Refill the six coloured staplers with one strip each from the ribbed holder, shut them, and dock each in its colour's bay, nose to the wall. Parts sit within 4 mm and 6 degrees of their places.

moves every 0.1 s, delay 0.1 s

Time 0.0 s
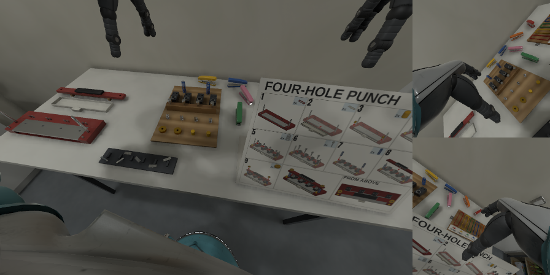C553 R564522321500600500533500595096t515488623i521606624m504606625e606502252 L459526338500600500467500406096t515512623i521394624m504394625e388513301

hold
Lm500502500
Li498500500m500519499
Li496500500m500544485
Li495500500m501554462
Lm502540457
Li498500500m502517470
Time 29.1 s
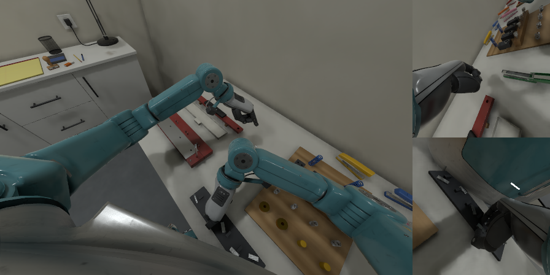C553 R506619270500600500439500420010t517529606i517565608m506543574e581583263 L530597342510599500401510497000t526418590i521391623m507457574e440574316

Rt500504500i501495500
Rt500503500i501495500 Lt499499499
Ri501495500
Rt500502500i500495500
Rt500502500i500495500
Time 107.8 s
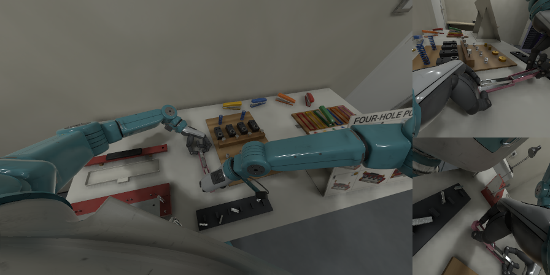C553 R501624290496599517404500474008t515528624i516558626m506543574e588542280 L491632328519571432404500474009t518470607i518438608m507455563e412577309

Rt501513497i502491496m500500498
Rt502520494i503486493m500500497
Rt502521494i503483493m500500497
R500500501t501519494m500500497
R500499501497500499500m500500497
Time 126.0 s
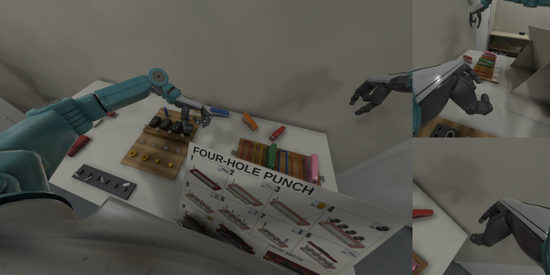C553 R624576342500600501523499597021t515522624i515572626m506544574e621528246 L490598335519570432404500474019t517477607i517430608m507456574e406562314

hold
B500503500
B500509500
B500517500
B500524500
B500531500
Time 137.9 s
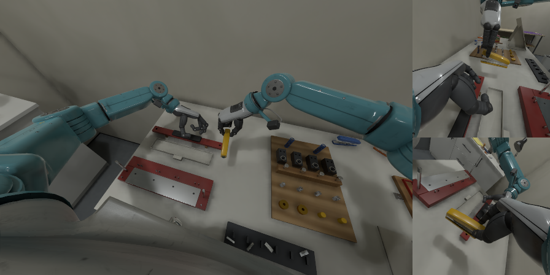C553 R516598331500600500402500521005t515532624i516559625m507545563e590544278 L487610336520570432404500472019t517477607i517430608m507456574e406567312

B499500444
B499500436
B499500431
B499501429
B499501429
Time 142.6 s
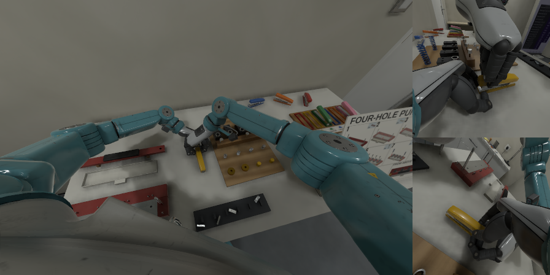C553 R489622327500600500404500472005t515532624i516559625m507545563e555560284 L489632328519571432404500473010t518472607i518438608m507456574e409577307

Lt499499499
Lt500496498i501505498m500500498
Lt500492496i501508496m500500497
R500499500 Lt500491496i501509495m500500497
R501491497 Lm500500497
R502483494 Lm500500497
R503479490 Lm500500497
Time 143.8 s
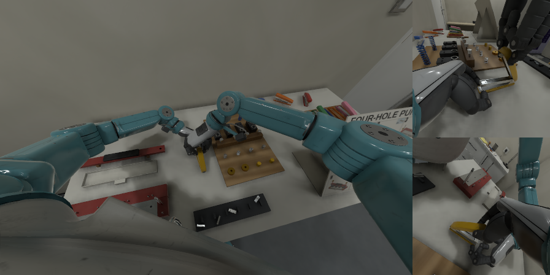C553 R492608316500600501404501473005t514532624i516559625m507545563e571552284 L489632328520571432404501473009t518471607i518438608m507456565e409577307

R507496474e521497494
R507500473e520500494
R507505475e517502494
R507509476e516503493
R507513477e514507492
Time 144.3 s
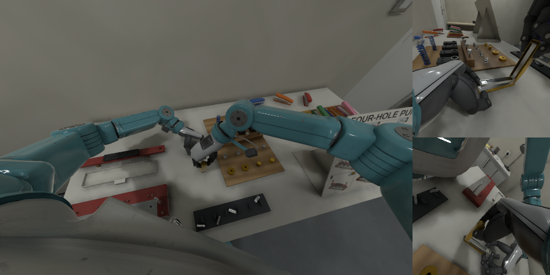C553 R496609302500600501404500473004t514532624i516558625m507545563e582552281 L489632328520571432404501473009t518470607i518438608m507456563e409577307

R506517479e512508493
R505520482e508508494
R504521486e506510494
R504522489e504512494
R502522492e502512495
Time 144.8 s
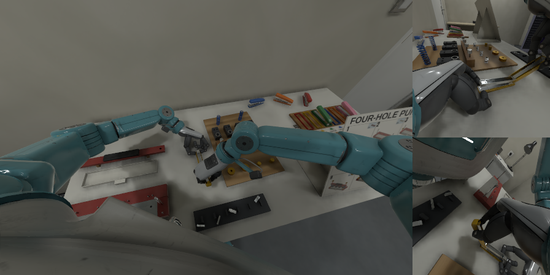C553 R498619293500600500404500473004t515532624i516558625m507545563e586557277 L489632328520571432404501473009t518470607i518438608m507456563e409577307

R501520495e500510496
R501516497e499508497
R501509499e499505499
R500503499t503518493i503483493e500502500
hold
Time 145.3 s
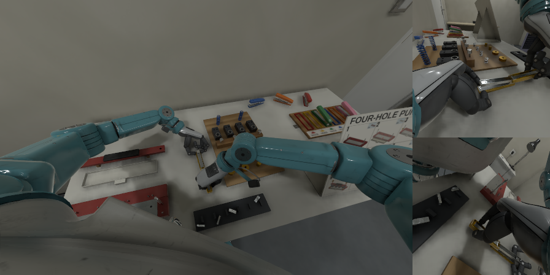C553 R499626291500600501404500473005t515532624i516558625m507545563e586560276 L489632328520571432404501473009t518470607i518438608m507456563e409577307

hold
Rt502514496i502487496 Lt500495498i502507497m500499500
R500499500t501505499i501496499 L500500500t500498499i501503499
R500498500t500499500i500501500 L500499500t500501500i500499500m500501500
R500496500t500499500 L499497501m500501500
R500488500t500498500i500501500 L498491508t499503500i499498500
R500479501500501501500t500498500i500502500 L496482514t499503501i499498500
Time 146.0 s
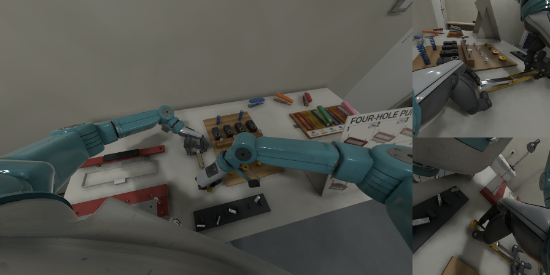C553 R499624291500600500404500473008t515529624i516560626m507545563e586559276 L488631328519571432404500473010t518471607i518436608m507456563e409576308

R500474503500505501500t500495500i499507500m500500502 L497468514501501499500t499503500i499495500m500500504e496484508
R499475505501511500500t500492500i499511500 L499456509502503498500m500500506e492480508
R498485507501515500500t501495500m500499507 L501449502503504497500m500500508e489480506
R498496508501517501500m500499504 L503447496503505496500m500500506e488481504
R499502508501518501500m499499508 L504446493503505496500m500500505e490481504
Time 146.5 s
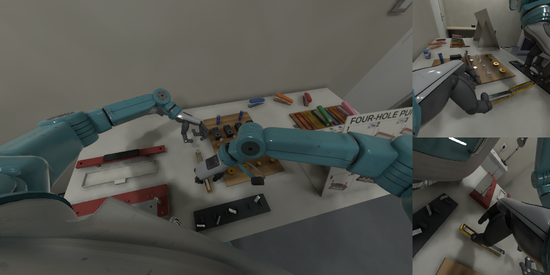C553 R498614294500600501400500490020t515522624i515571626m507544567e589553277 L488610333519573434403505477016t517475607i517431608m507457570e405567311

R499502508501519501500m500500502 L504446493503505496500e493482504
R498502508501519501500m500500502 L504446493503505496500e496482505
R498502508501518501500m500500502 L504446493503505496500e498482506
R498502508501518501500 L504446492503506496500
R498502508501518501500m500500502 L505447491504507496500
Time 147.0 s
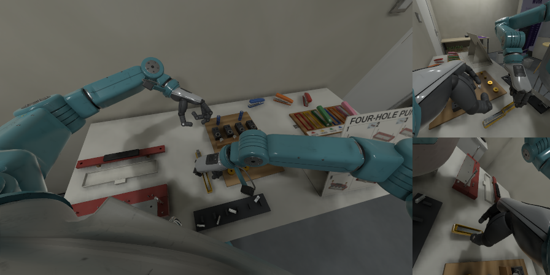C553 R497615298499600503403498524020t515522624i515572626m506543572e591556275 L490581329518576437402513487016t517475607i517431608m507457574e403557314

R498502509501519501500m500500502e499511497 L507447488505509494500
R499502508501519501500 L508449486506511493500
R498501508501518501500 L509458484508512492500
R498501508501518502500 L510468482508514492500
R498502508501519502500 L510478481508515492500
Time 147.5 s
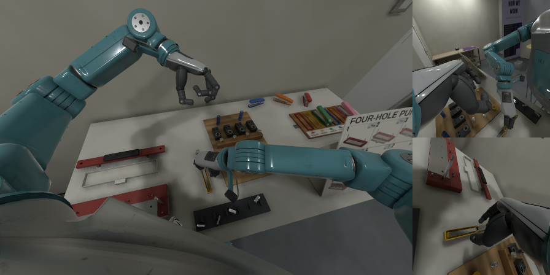C553 R496616303498600505417496556020t515522624i515572626m506543574e589564273 L494555322516581444403525508016t517475607i517431608m507457574e408550319

R499502508501519502500 L510487481508515492500e513496507
R498502508501518501500 L510494481509515492500
R498502509501518501500 L510497482508515493500
R498502509501518502500 L510499482508515494500
R499502508501518502500 L510500481508516494500
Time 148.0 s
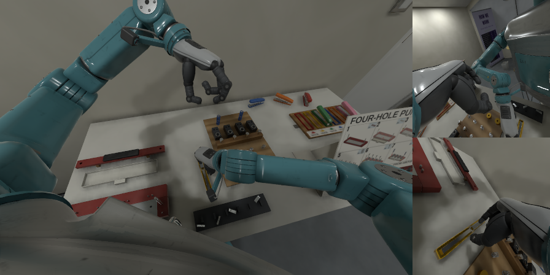C553 R496617307497600507442493581020t515522624i515572626m506543574e583572272 L499550312513588453414534539016t517475607i517431608m507457574e417550323

R498501507501518502500e485510500 L510500481508516494500
R498502507501518501500e485509501 L510500481508516494500
R498502506501515501500e486508500 L510500481508516495500
R499501505501511501500 L510500481508516495500
R500501503 L510499481508516496500
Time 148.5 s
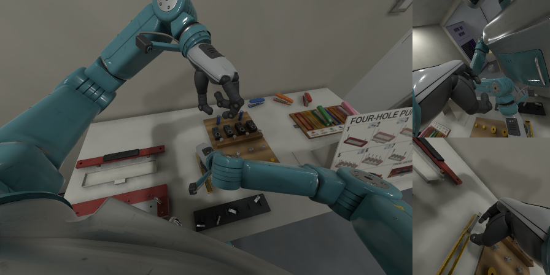C553 R495618311496600509469490595020t515522624i515572626m506543574e576577271 L505550302510593464434533568016t517475607i517431608m507457574e428550325

L510499481507517496500
R500500500500500500500 L510499482507517496500
L510500482507517497500
L510500481507517498500
L510500481507517498500
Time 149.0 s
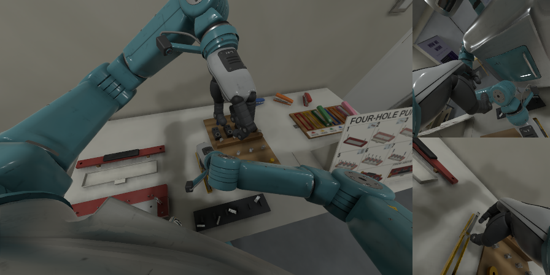C553 R495618312496599509472490595020t515522624i515572626m506543574e576577271 L510550292507596475462526589016t517475607i517431608m507457574e443548327

L510500481507517498500
L510500481507517498500e526488498
L510501481507517498500e522480499
L510501481507517499500e521473498
L510502481507517500500e523474496
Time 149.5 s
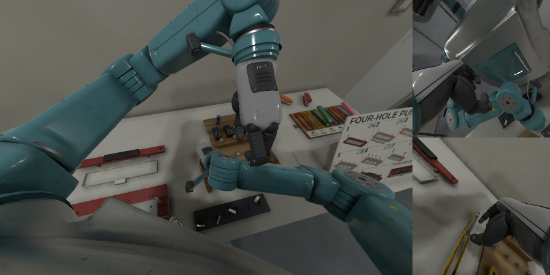C553 R495618312497599509472490595020t515522624i515572626m506543574e576577271 L515551282504599486493514599016t517475607i517431608m507457574e457539326

L510502481506518500500e527482493
L510503481506518500500e528486491
L510503482506517500500e525481490
L507503485505514501500e521481490
L505503489504510501500e515487492
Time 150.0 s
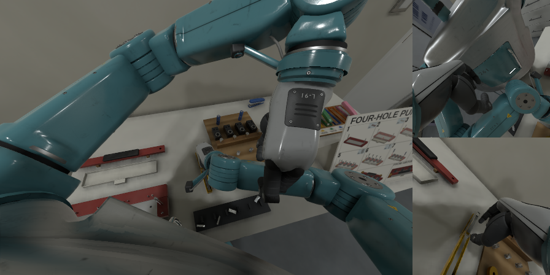C553 R495618312496599510472490595020t515522624i515572626m506543574e576577271 L520552273500600498526502597016t517475607i517431608m507457574e470528321

L503502494502505500500e507492496
hold
hold
hold
R507494507501497501500 Lt500497500i500503500
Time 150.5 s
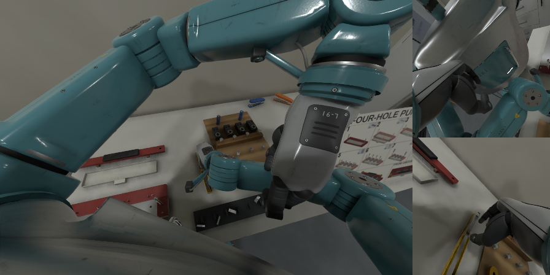C553 R495617312496599509472490595020t515522624i515572626m506543574e576577271 L521553271500600500532500595016t517475607i517431608m507457574e472526320

R515488515502493502500 Lt500498499i500502499
R523482522503489503500 Lt500495498i501505498m500500498
R528478527503486504500e537474495 L500501501t500499500i500501500m499500500
R530473529503485505500e537469495 L496508507t500498499i500503499m500500499
R529471530503484506500e533468495 L492517515t500501501i500500501m500500501
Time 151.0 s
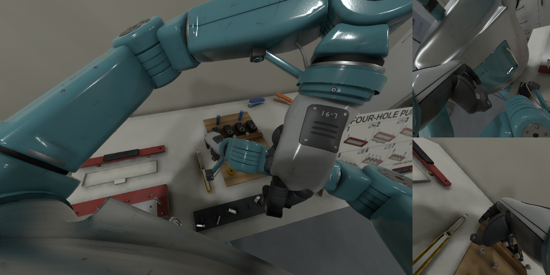C553 R505609322490599513456484588020t515522624i515572626m506543574e592566270 L521553271500600500532500595010t517471606i518435607m506457573e471527320

R528473532503484505500e525467497 L487526524t500499500i500502500
R528476535502485503500 L484533529t501495499i501505499m500500498
R529483537500487499500 L484539529t500500501i500500501m500500501e473518509
R531490539499490495500 L485542526t500501501i500498501e475512507
R531494540498490493500 L489545520e480516505
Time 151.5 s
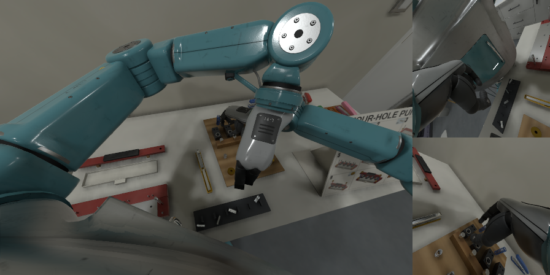C553 R520597341483598512435480573020t515522624i515572626m506543574e599549271 L514571285500600500532500595007t518469606i518437607m506457573e458537325

R529496538498490493500 L493548513t500501500e487523502
R523497531498492494500 L499549502e496526498
R517497522499495495500 L504549492e503526496
R509499511500497497500 L509546481e510525493
R504500504500499499500 L513543475e515529490
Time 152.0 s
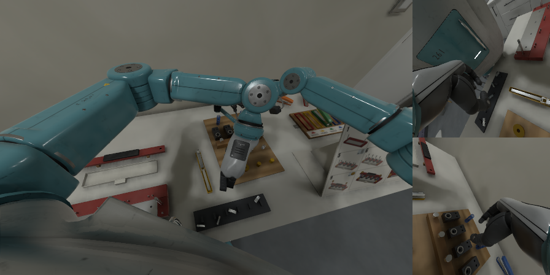C553 R533595357492599507424489564020t515522624i515572626m506543574e590547277 L513597286499600500532501595009t517470606i518435608m506457574e457550324

L515539471e519529487
L516536470500500499500
L513528475
L509519482
L505510490
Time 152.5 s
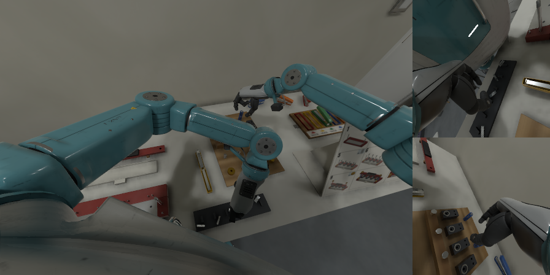C553 R534595358492599507424489564020t515522624i515572626m506543574e590547278 L520615272500600500532500595010t517470606i518435608m506457574e466562317

L502505496
hold
hold
hold
Rt500507501i503507501
Rt501514498i503510501
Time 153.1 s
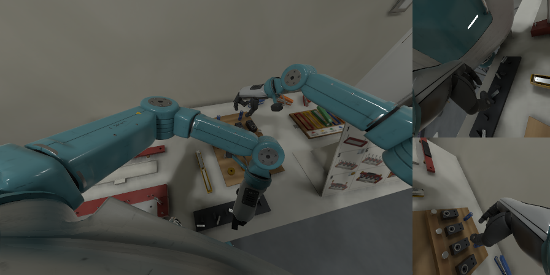C553 R534595358492599507424489564020t515524625i516574626m506543575e590547278 L521617270500600500532500595010t517470606i518435608m506457574e467563317

Rt502519495i503510501
Rt503518494i504510500
Rt503518493i503510500
Rt503517491i502510499
Rt503516490i500509499
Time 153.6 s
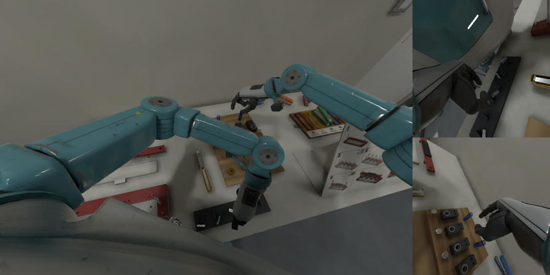C553 R534595358492599507424489564000t519552616i521591627m506543575e590547278 L521617270500600500532500595010t517470606i518435608m506457574e467563317

Rt503515489i500508499
Rt503514488
Rt503511490i501505499
Rt502510491i500504499
Rt502510490i500504499
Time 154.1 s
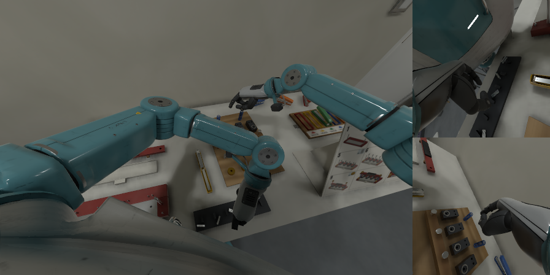C553 R534595358492599507424489564000t524572600i521601625m506543575e590547278 L521617270500600500532500595010t517470606i518435608m506457574e467563317

Rt502510491 L500501500
Rt502508492i500502500 L499509501500501500500
Ri500502500 L498518501500502500500
Ri501503499 L497524501500502500500
Ri500503499 L497525502
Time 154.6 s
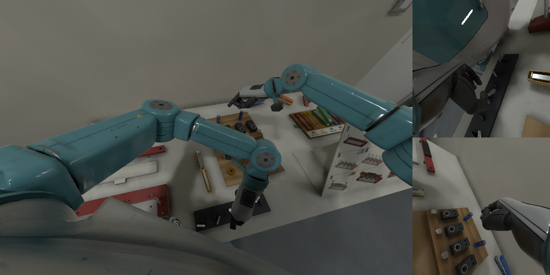C553 R534595358492599507424489564000t526581591i521607624m506543575e590547278 L520624271500600500534500594010t517470606i518435608m506457574e466566315

L498520501500501500500
L499514501
L500507500
hold
hold
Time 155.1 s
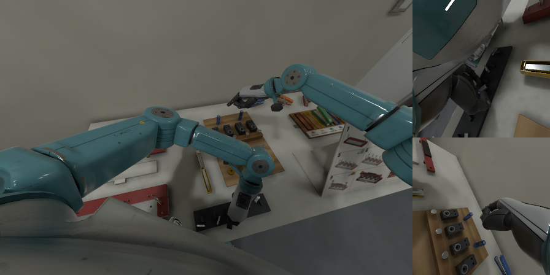C553 R534595358492599507424489564000t526582591i521610623m506543575e590547278 L520630271500600500535500594010t517470606i518435608m506457574e466570314

Rt498500499 Lt500497500i500503500
Lt500495500i500505500
Li500505500
Rt499501499 Li500505500
Li501505500
Lt500499500i501505500
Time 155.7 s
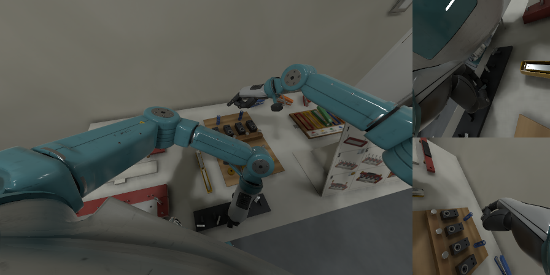C553 R534595358492599507424489564000t524581591i521610623m506543575e590547278 L520630271500600500535500594001t517465606i518442608m506457574e466570314

Lt500498500i501505500
Lt500497500
Lt500500499i500502498m500500499
Lt501498498i501503497m500500497
L500500500
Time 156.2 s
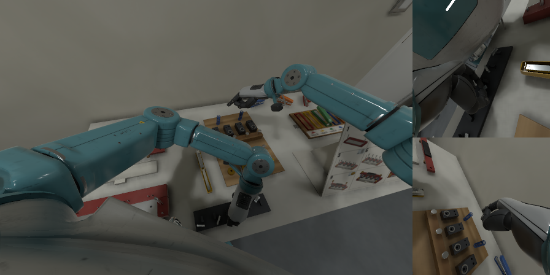C553 R534595358492599507424489564000t524581591i521610623m506543575e590547278 L520630271500600500535500594000t517466606i519445608m507457573e466569314

L500493500t501495498i501505498m500500497e501493503
L500485501500499500500m500500497
L499477504501496500500m500500497
L496473507500492500500i500504498m500500497
L493479513500488500500
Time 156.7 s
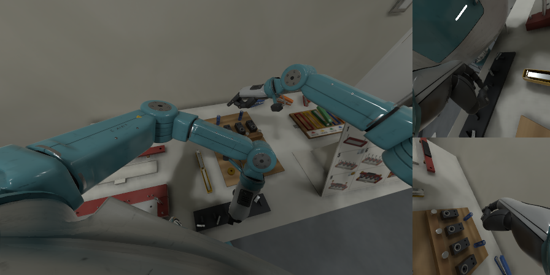C553 R534595358492599507424489564000t524581591i521610623m506543575e590547278 L519621273500600500529500596000t518466607i519446608m507457568e464565317

L491488517500484500500t500495497m500500497
L491492519500482500500
L490493519499482501500m500500497
L490493519499482501500
L491494519500482500500e471493506
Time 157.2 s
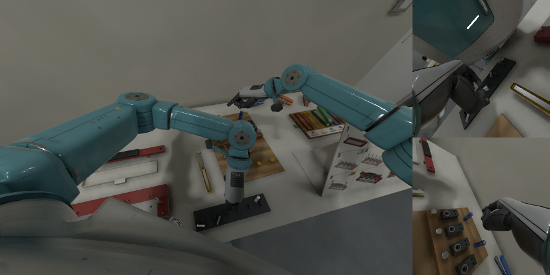C553 R534595358492599507424489564000t524581591i521610623m506543575e590547278 L514616283500600500497500600000t517466607i519446608m507457564e448562322

L491493519500482500500m500499499
L490493519500482500500
L490493519500482500500
L491493519500482500500
L491494519500482500500
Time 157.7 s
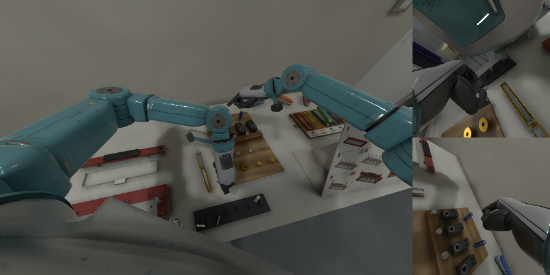C553 R534595358492599507424489564000t524581591i521610623m506543575e590547278 L509612293500600500464500593000t517466607i519446608m507456563e433559323

L490495518500482500500
L490496519500482500500
L491497519500482500500
L491499519500482500500
L490500518501482500500e477493496
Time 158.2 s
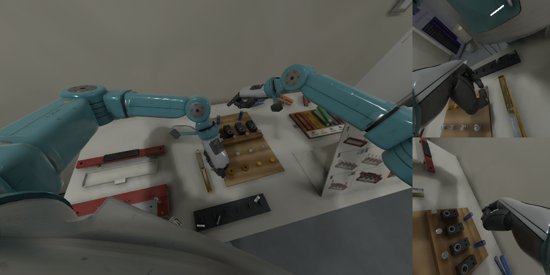C553 R534595358492599507424489564000t524581591i521610623m506543575e590547278 L504610303500600500434500575000t517466607i519446608m507456563e420557321

L490501518500482500500
R501499498 L491502519500482500500
R504496490500501500500 L491504519500481500500
R508493478500502500500 L490505519501482500500
R513490465500503500500 L490506518501482500500
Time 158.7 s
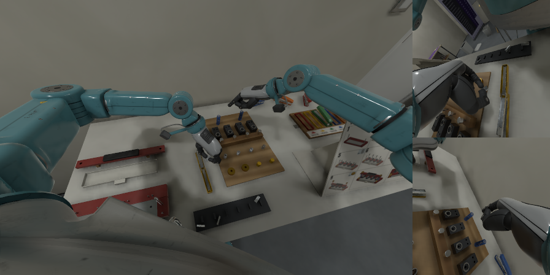C553 R535593353492599507425489565000t524581591i521610623m506543575e596546274 L498612313500600500413500549000t517466607i519446608m507456563e409555318

R516487456499504500500 L491507518500482500500
R515485452499505500500 L491507519500482500500
R510486450499508500500 L490507519500482500500
R502489452499512500500 L490507519500482500500
R493492455499516500500 L491507519501482500500
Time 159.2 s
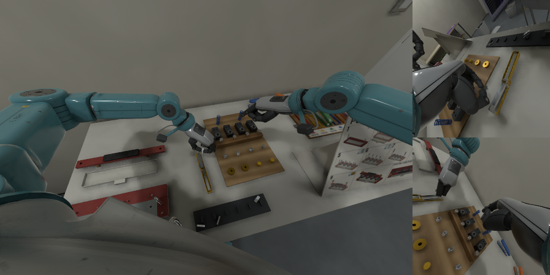C553 R541586328493599508434490574000t524581591i521610623m506543575e614540258 L493615324500600500401500517000t517466606i519446608m507456563e401555314

R485497463499518500500 L491507519501481500500
R478502471499518500500 L490507518500481500500e491497495
R469511478499517500500 L490507519500482500500
R461520483500516500500 L491507519501483500500
R458527489500512501500 L492507515501486500500
